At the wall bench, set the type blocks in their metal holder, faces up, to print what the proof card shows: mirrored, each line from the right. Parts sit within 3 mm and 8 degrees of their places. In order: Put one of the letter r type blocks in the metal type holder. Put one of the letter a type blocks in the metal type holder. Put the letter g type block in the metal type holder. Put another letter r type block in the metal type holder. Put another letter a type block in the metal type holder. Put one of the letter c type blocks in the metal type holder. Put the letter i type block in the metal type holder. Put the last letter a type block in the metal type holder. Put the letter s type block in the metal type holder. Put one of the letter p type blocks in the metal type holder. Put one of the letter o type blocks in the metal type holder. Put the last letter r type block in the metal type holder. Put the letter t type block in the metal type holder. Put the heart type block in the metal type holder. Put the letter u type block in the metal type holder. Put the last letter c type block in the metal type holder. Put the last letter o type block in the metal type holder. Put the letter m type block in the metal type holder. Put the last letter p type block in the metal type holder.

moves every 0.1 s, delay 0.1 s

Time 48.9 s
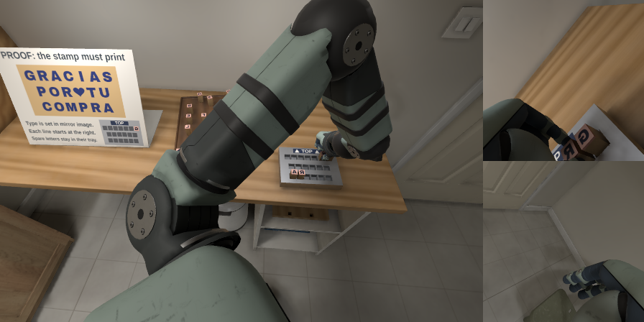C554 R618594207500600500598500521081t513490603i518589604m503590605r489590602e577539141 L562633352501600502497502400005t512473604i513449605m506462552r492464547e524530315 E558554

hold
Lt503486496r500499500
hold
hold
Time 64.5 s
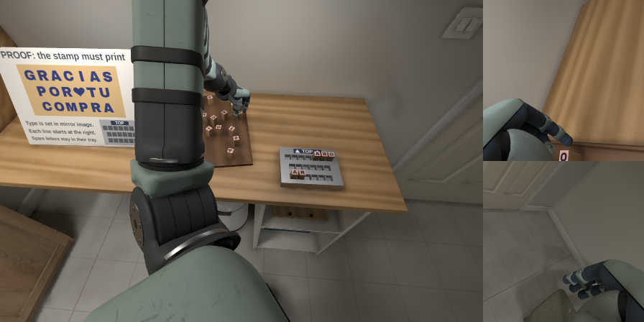C554 R619594207500600500598500521081t513490603i518589604m503590605r489590602e578539141 L492624389500600500437500422012t512478604i512443606m506464563r492467555e476521333 E558554

L450508507e483516514
L463510504e489516512
L476511502
L488507500
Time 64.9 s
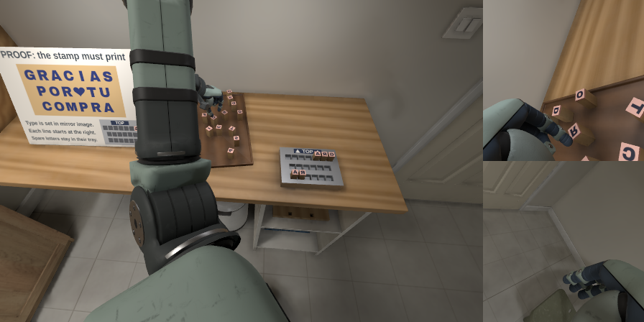C554 R619594207500600500598500521081t513490603i518589604m503590605r489590602e578539141 L475627392500600499436500423012t512478604i512443606m506464563r492467555e471526337 E558554

hold
L499500499
hold
Lt500501500
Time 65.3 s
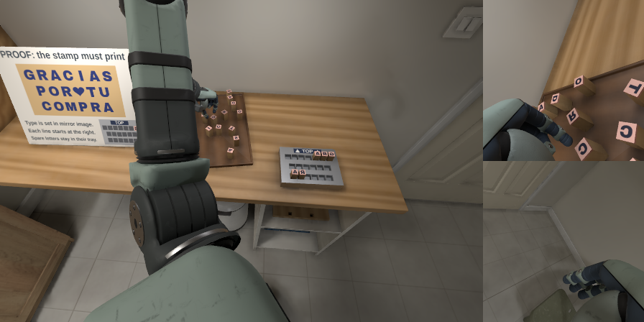C554 R619594207500600500598500521081t513490603i518589604m503590605r489590602e578539141 L471629392500600499436500423012t512478604i512443606m506464563r492467555e469528338 E558554

L504501501t500502500i500499499
L507503503
L505508502
L501512500i500499500
